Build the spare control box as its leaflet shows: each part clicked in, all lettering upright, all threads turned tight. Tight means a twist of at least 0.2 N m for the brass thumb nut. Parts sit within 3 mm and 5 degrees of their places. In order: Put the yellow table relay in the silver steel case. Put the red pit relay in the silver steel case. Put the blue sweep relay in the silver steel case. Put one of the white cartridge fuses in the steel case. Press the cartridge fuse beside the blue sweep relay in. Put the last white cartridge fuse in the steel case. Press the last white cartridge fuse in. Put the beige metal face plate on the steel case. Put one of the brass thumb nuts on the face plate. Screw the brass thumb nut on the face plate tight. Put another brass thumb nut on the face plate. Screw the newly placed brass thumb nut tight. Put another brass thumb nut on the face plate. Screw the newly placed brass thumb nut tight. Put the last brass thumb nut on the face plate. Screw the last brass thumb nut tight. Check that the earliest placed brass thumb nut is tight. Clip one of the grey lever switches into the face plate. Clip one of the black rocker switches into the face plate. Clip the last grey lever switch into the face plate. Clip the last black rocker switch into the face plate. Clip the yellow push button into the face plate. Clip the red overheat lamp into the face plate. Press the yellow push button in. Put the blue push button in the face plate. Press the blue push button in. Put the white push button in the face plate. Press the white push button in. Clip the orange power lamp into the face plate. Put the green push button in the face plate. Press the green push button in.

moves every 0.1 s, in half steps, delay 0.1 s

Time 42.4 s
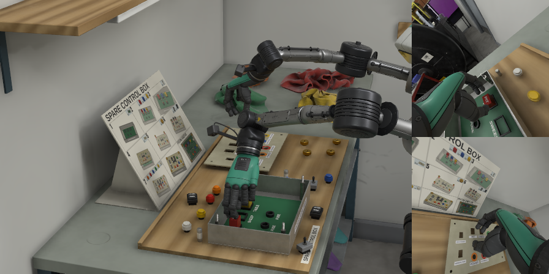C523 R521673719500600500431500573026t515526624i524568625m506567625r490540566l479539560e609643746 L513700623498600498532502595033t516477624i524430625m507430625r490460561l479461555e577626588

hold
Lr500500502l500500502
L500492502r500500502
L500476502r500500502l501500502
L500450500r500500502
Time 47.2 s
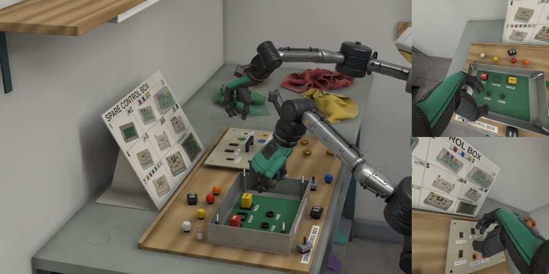C523 R521674719500600500431500573026t515526624i524568625m506567625r490540566l479539560e609643746 L536680625525588539590464523032t516477624i523430625m507430625r490460566l479461560e598662551

L537470607497542517500e449490543
L540470600495540517500e453480542
L544474589491538518500e457480539
L545474581490536520500e461474540
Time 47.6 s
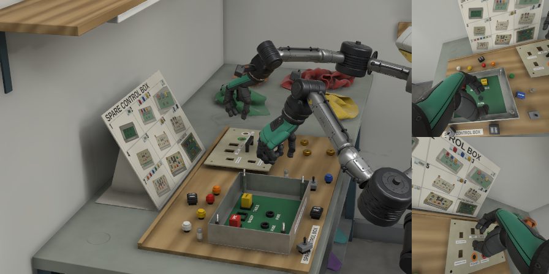C523 R521674719500600500431500573026t515526624i524568625m506567625r490540566l479539560e609643746 L544674648524593529597476494032t516477624i523430625m507430625r490460566l479461560e587661561

L545478571489532518500e465468542
L543480561489530518500e474464534
L540486549489528518500e480468531
L537488542489524516500e483466528
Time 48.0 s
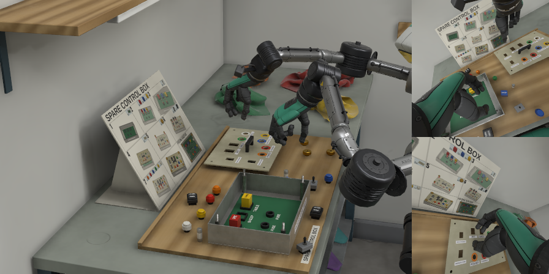C523 R521674719500600500431500573026t515526624i524568625m506567625r490540566l479539560e609643746 L554670663516598515595489471032t516477624i523430625m507430625r490460566l479461560e579654570

L533492534489520514500e485468529
L528492529490518512500e490470522
L525494522492514512500e493476518
L520498517494510509500e495480515
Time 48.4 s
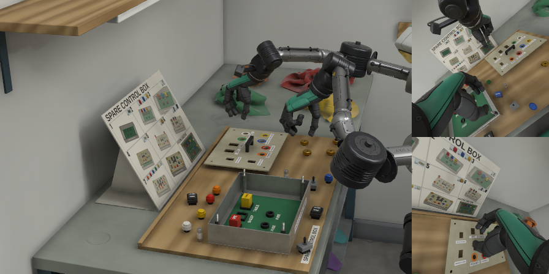C523 R521674719500600500431500573026t515526624i524568625m506567625r490540566l479539560e609643746 L560668670506600505590497456032t516477624i523430625m507430625r490460566l479461560e576647576

L513498512493508507500e496484509
L507498507e499486506
L505498503498502502500e500494500
hold
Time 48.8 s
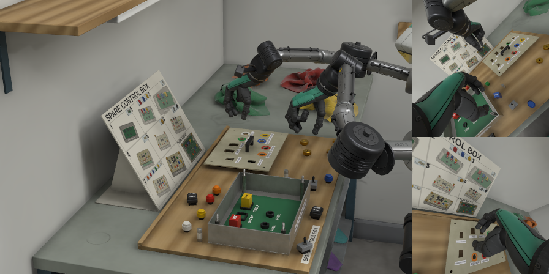C523 R521674719500600500431500573026t515526624i524568625m506567625r490540566l479539560e609643746 L563668673500600500587500451032t516477624i523430625m507430625r490460566l479461560e575643579

hold
hold
L496512503498504500500
L491528506495506503500t500497500m500501500
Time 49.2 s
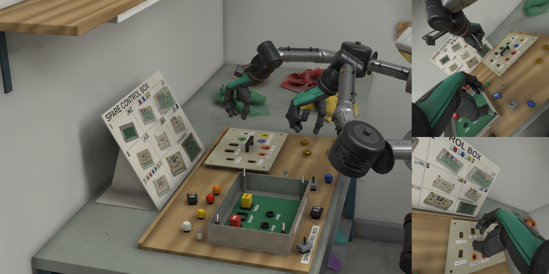C523 R521674719500600500431500573026t515526624i524568625m506567625r490540566l479539560e609643746 L564667673500600500587500451032t516477624i523430625m507430625r490460566l479461560e575643579

L484554511489512506500t500493499i500502500m499504499r500500498l500500498
L475574517484516509500t499499500i500499500m500501500r500500501l499500500
L471592520482518512500t499502500i500500501m500499500r500500501l500500501
L472598522482520514500l500500501e486530523
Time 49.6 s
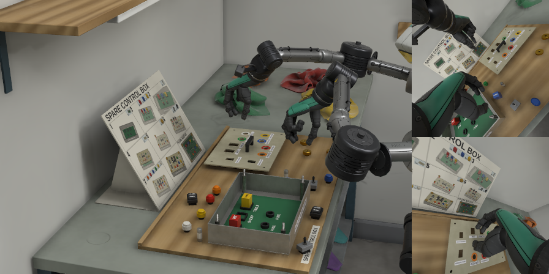C523 R521674719500600500431500573026t515526624i524568625m506567625r490540566l479539560e609643746 L560678675495600492583499444027t515473624i523431625m506432625r490460565l479461559e573647581

L475590519484518513500e488526523
L480572514490514510500e493522516
L489550508495510507500
L496530503497504505500
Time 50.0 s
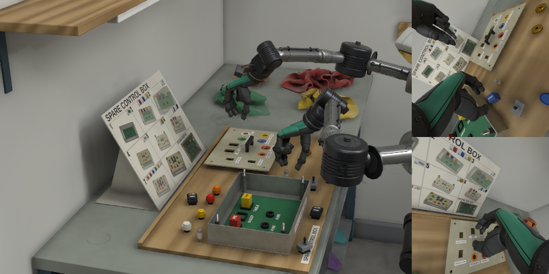C523 R521674719500600500431500573026t515526624i524568625m506567625r490540566l479539560e609643746 L553697679485597482575499434031t515476624i523430626m506430625r490460566l478461560e571652586

L498514500
L500504500
hold
hold
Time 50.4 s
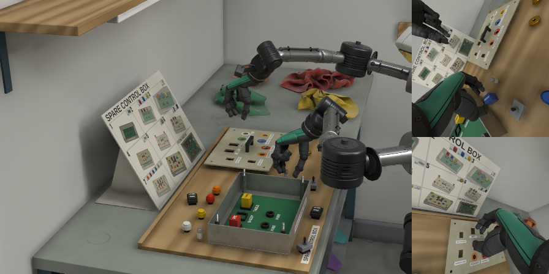C523 R521674719500600500431500573026t515526624i524568625m506567625r490540566l479539560e609643746 L553702679483597481574500433031t515476624i523430626m506430625r490460566l478461560e571654587

hold
hold
L500498500
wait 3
L498508500
L496516501
L498524500
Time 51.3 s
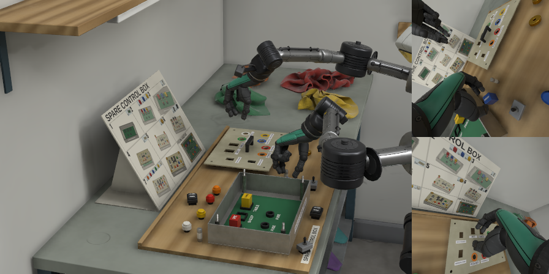C523 R521674719500600500431500573026t515526624i524568625m506567625r490540566l479539560e609643746 L552703679483597481574500433031t515476624i523430626m506430625r490460566l478461560e571654587

L500524500
L500520500
L500514498
hold
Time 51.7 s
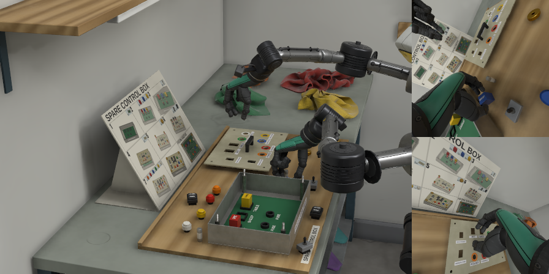C523 R521674719500600500431500573026t515526624i524568625m506567625r490540566l479539560e609643746 L552707679483597481574500433031t515476624i523430626m506430625r490460566l478461560e571657587

L500502500
hold
hold
Lt500498500i500504499m500502500
Lt500496500i500507499m500504500
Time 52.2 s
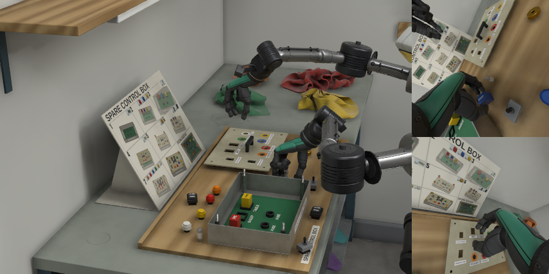C523 R521674719500600500431500573026t515526624i524568625m506567625r490540566l479539560e609643746 L552708679483597481574500433031t515476624i523430626m506430625r490460566l478461560e571657587

Li500506500
Lt500497500i500504500m500504500
Lt500497500i500504500m500504500
Li500505500m500504500
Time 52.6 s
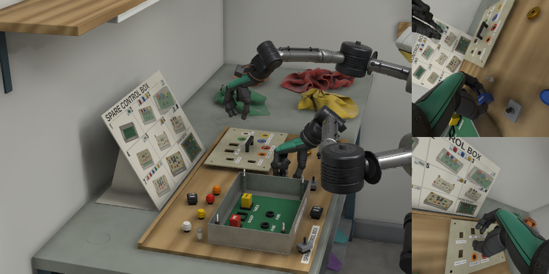C523 R521674719500600500431500573026t515526624i524568625m506567625r490540566l479539560e609643746 L552708679483597481574500433022t515472624i524436625m506434625r490460566l478461560e571657587

Lt500502500i500499500m500505500
Lt500498499i500501499m500501499
Lt501492499i499503499m500501499r500500498l501500498
Lt501487497i499506498m500502498r500500497
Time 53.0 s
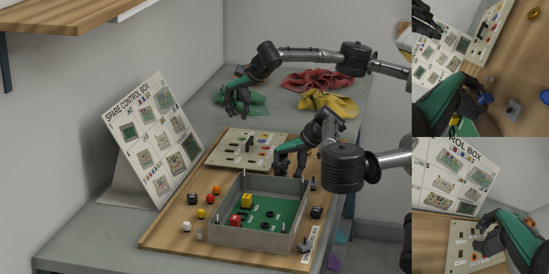C523 R521674719500600500431500573026t515526624i524568625m506567625r490540566l479539560e609643746 L552708679483597481574500433021t515473624i524438625m506438625r490460566l478461560e571657587

L502496500m500504498r500500497l501500497
L502484500500502500500i499507498m499506498r500500497
L500470502500504500500r500500497l501500497
L508456511500516500500r500500497
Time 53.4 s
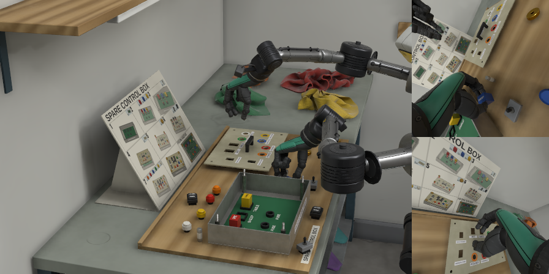C523 R521674719500600500431500573026t515526624i524568625m506567625r490540566l479539560e609643746 L552707679483597481573500432018t515470624i524438625m507437625r490460563l479461557e571657586

L516446521500532500500m500505498r500500497l500500498
L527452533502552500500r500500497l500500498e504478489
L533466542502566500500
L538484546500574500500r500499498l500499498
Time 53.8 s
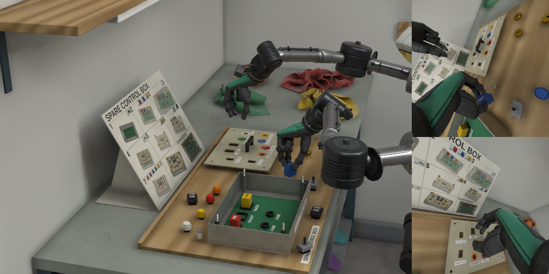C523 R521674719500600500431500573026t515526624i524568625m506567625r490540566l479539560e609643746 L555697684479597486556500417018t515471624i523439625m506438625r491460559l479461554e571653585

L538496550502576500500
L536508548502576500500
L533518544502572500500r499499499l500499499
L530530537502558500500e492518522
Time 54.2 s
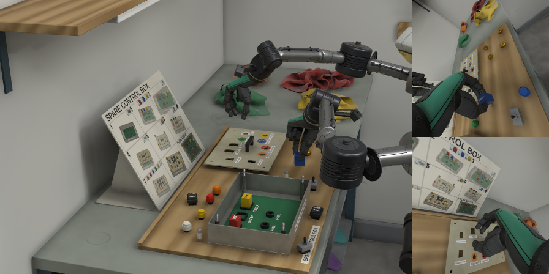C523 R521674719500600500431500573026t515526624i524568625m506567625r490540566l479539560e609643746 L563695695474596499503500400018t515471624i523439625m506438625r491459557l479460552e571654587

L522538528502542500500
L513536516500524500500r500498499l500499499
L505528503500510498500
L502516500
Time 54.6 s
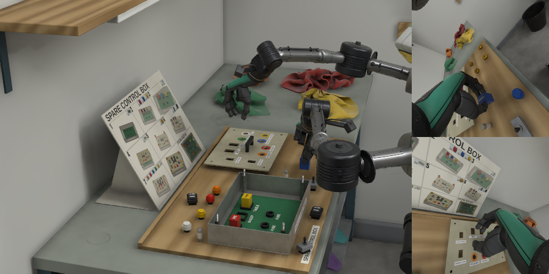C523 R521674719500600500431500573026t515526624i524568625m506567625r490540566l479539560e609643746 L568703701475597507470500404018t515471624i523439625m506438625r490458556l478459551e569658591

hold
hold
L500498500
hold
L498504500
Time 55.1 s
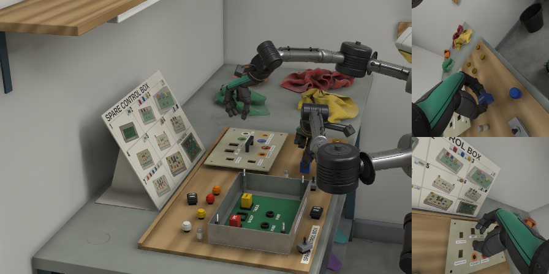C523 R521674719500600500431500573026t515526624i524568625m506567625r490540566l479539560e609643746 L568705701476597508469500405018t515471624i523439625m506438625r490457556l478458550e569660591

L498510500
L498512502
L498510502502500500500
L500506500
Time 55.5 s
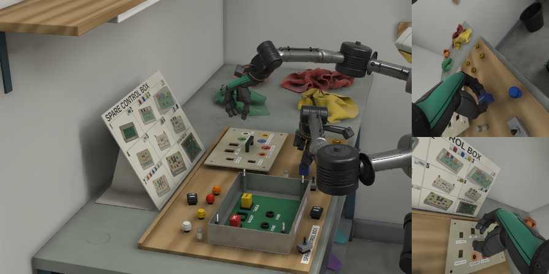C523 R521674719500600500431500573026t515526624i524568625m506567625r490540566l479539560e609643746 L567707702476597508469500405018t515471624i523439625m506438625r490457556l478458550e569660592

L502504498
L502504500
Lm500504499
hold
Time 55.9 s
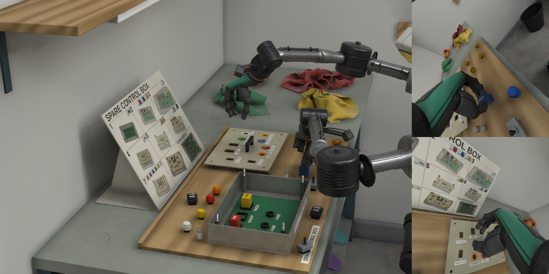C523 R521674719500600500431500573026t515526624i524568625m506567625r490540566l479539560e609643746 L567708701476597509469501405018t515471624i523439625m506438625r490457556l478458550e569661591

hold
Lt500495499i500503499m500502499
Lt500501500i500501500m500500499
Li500499500m500499500
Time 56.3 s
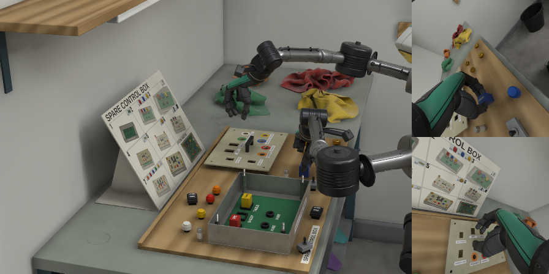C523 R521674719500600500431500573026t515526624i524568625m506567625r490540566l479539560e609643746 L567708702476597509469501405019t515471624i524438625m507437625r490457556l478458550e569661591

Lt500501500i500498500m500498500
Lt500502500i500497500m500498500
Lt500503500i500497500m500497500
Lt500504500i500494500m500495500r500501504l500501503
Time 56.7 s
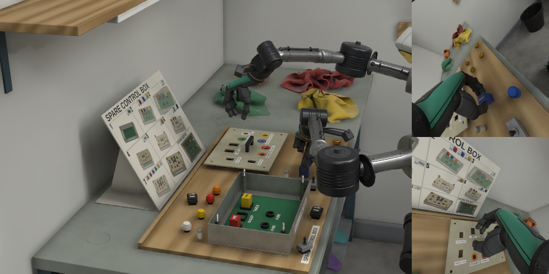C523 R521674719500600500431500573026t515526624i524568625m506567625r490540566l479539560e609643746 L567708702476597509469501405023t515474624i524436625m507435625r490457556l478458550e569661591

Lt500502500
Lr500502507l501502506
Ll500501503
Lr500499503l501502503
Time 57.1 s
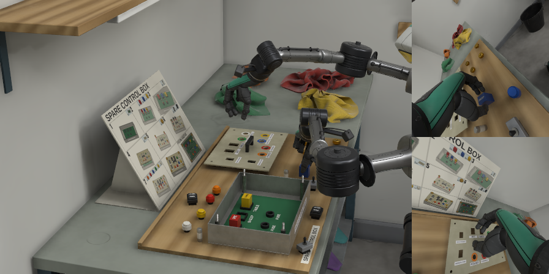C523 R521674719500600500431500573026t515526624i524568625m506567625r490540566l479539560e609643746 L567708702476597509469501405031t514476624i524430625m507430625r490459562l478460555e569661591

Lr500500502l501501503
L500498500r500500502
L500492500r500501502
L500484500l500500501
L502478500
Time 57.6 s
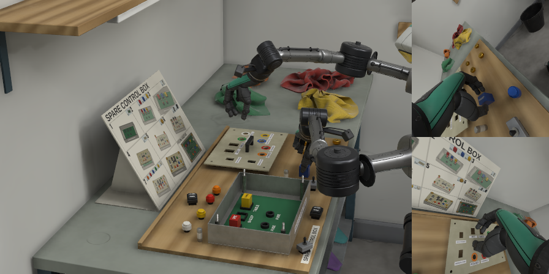C523 R521674719500600500431500573026t515526624i524568625m506567625r490540566l479539560e609643746 L567707702476597509469501405031t514476624i524430625m507430625r490459565l479461559e569661591

L500476500
L500476500
L500484500
hold
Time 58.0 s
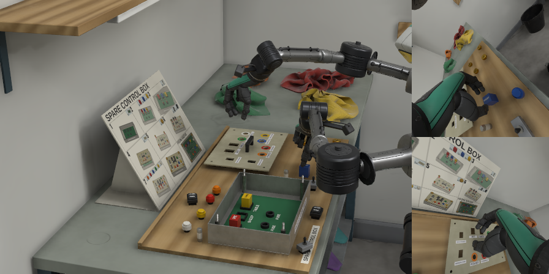C523 R521674719500600500431500573026t515526624i524568625m506567625r490540566l479539560e609643746 L567703702476597509469501405031t514476624i524430625m507430625r490460566l479461559e569659591

L500498500
hold
hold
L500490498502500498500
L500484498506502491500
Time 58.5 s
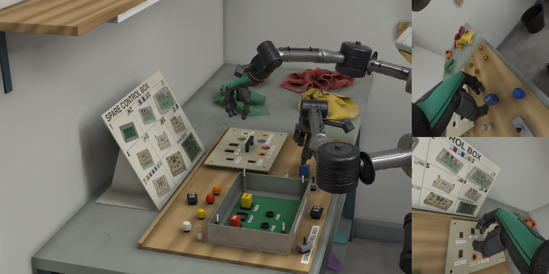C523 R521674719500600500431500573026t515526624i524568625m506567625r490540566l479539560e609643746 L567702702476597509469501405031t514476624i524430625m507430625r490460566l479461559e569659591

L497484496512506477500
L495490495518510466500
L493496495521510463500
L495506495520508467500
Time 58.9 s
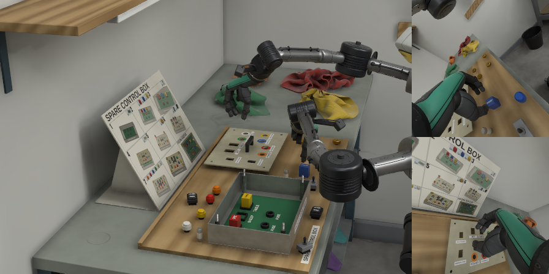C523 R521674719500600500431500573026t515526624i524568625m506567625r490540566l479539560e609643746 L567699701495598519466517408031t514476624i524430625m507430625r490460566l479461559e570663589

L497512496514506479500e508528490
L500514498506504489500
L500510500
L500504500500500498500
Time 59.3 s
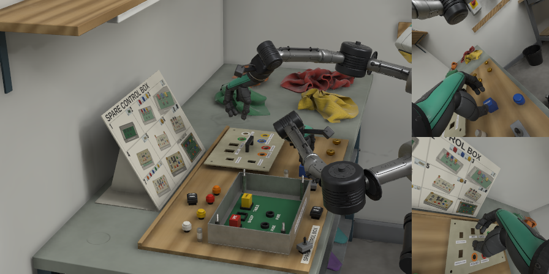C523 R521674719500600500431500573026t515526624i524568625m506567625r490540566l479539560e609643746 L567701701510596527465529411031t514476624i524430625m507430625r490460566l479461559e572669587

hold
hold
L500508500
L498518500500502500500
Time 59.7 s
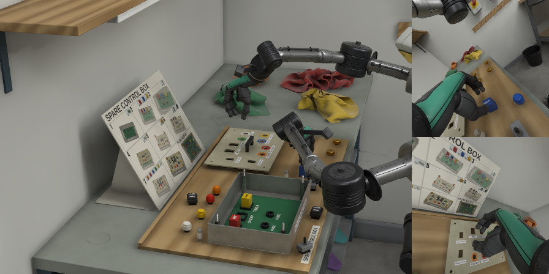C523 R521674719500600500431500573026t515526624i524568625m506567625r490540566l479539560e609643746 L567702701511596527465529411031t514476624i524430625m507430625r490460566l479461559e572670587

L498524500
L498524498
L500520498
L500514500
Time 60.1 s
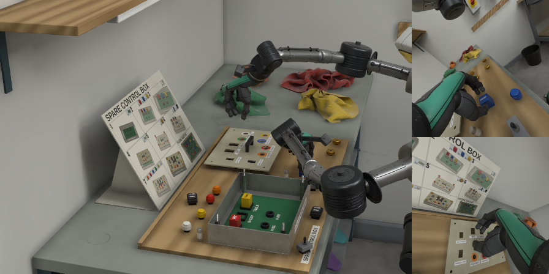C523 R521674719500600500431500573026t515526624i524568625m506567625r490540566l479539560e609643746 L567707701511596527465529411031t514476624i524430625m507430625r490460566l479461559e572672587

L502508500
hold
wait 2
Lt501496500i500505500m500505500
hold
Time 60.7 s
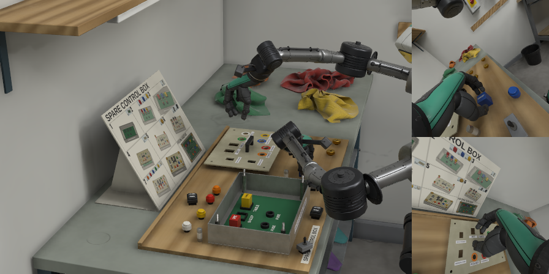C523 R521674719500600500431500573026t515526624i524568625m506567625r490540566l479539560e609643746 L567708701511596527465529411031t514476624i524430625m507430625r490460566l479461559e573673587

Lt500496500i500505500m500505500
Lt500496500i500505500m500505500
Li500505500m500505500
Lt500501500i500501500m499500500
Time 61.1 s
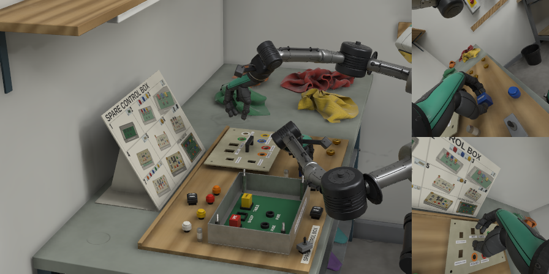C523 R521674719500600500431500573026t515526624i524568625m506567625r490540566l479539560e609643746 L567708701511596527465529411021t515472624i524436626m507436625r490460566l479461559e573673587

L500500500t500496499i499502499m499501499
Lt501490497i499504498m500503498r500500497l500499498
Lt501488497i499505498m500505498l501500497
Lr500500497l501499497
